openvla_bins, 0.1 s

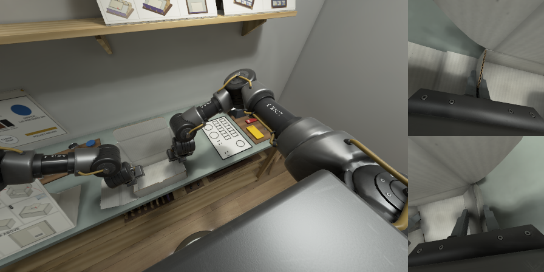R -136 111 700, -28 38 88, 89 -23 38, 33. L -340 196 674, -20 29 94, 90 -33 29, 2. Base. Head -25 48. Camera 651, 0 -67 -74

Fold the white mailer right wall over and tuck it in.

129 132 133 131 132 124 74 128 128 128 128 128 128 0 128 128 128 128 128
